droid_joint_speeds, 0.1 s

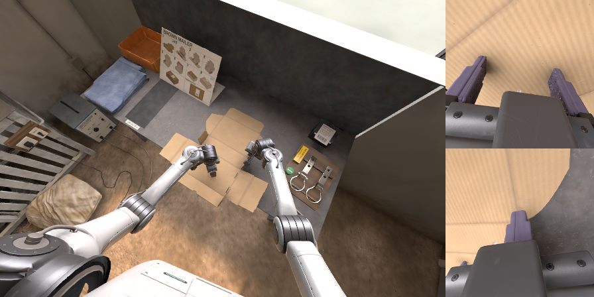R joints 30 -9 -17 39 -15 -58 45, 565 -19 838, 15 18 -97, -18 -96 -21, 0. L joints 9 8 -18 71 -40 -73 1, 425 162 815, 0 0 -100, -83 -56 0, 92. Torso joints 623. Base. Camera 213 19 1730, 34 12 -93, 34 -94 0

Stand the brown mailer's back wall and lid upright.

[-0.28, 0.05, -0.07, 0.60, -0.03, -0.32, 0.10, 1.00, 0.01, 0.00, 0.00, 0.00, 0.00, 0.00, 0.00, 0.02, -0.001, 0.000, 0.000, 0.00]
